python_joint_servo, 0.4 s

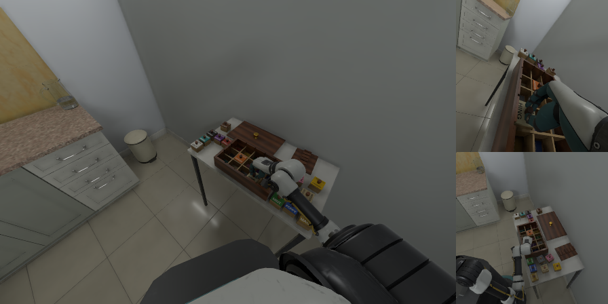R joints -14 33 122 32 -54 4, 412 -297 85, 18 8 -98, 95 24 20, 9, tips 14 34 124, 24 58 126, 7 58 125, -10 43 56, -22 42 51. Torso joints 447. Base. Camera 65 -32 699, 64 -23 -74, -35 -94 0
arm.servo_j([-0.249, 0.583, 2.126, 0.557, -0.947, 0.064])
arm.gripper.move(0.009)
arm.move_thumb(0.014, 0.034, 0.124)
arm.move_index(0.024, 0.058, 0.126)
arm.move_middle(0.007, 0.058, 0.125)
arm.move_ring(-0.010, 0.043, 0.056)
arm.move_little(-0.022, 0.042, 0.051)
torso.move(0.447)
base.move(0.000, 0.000, 0.000)

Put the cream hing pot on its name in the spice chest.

arm.servo_j([-0.249, 0.553, 2.099, 0.550, -0.933, 0.030])
arm.gripper.move(0.000)
arm.move_thumb(0.016, 0.044, 0.121)
arm.move_index(0.022, 0.051, 0.124)
arm.move_middle(0.007, 0.054, 0.124)
arm.move_ring(-0.010, 0.043, 0.055)
arm.move_little(-0.021, 0.041, 0.051)
